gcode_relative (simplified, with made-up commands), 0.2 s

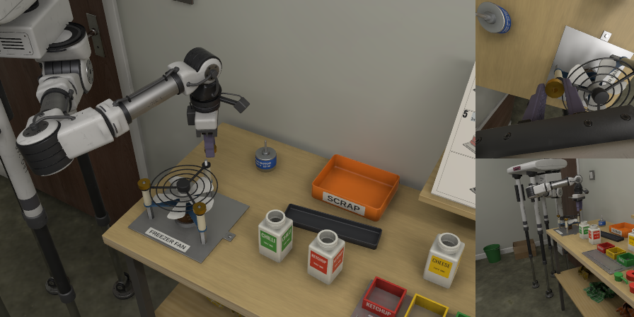R 614 -106 156, 0 0 -100, 15 -99 0, 29. Base. Camera 883 -1124 998, -15 75 -64, 99 16 -5

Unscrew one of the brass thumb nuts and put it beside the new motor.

G91 G1 X29.8 Y19.1 Z-1.8 A0.0 B0.1 C-20.5 S0.0
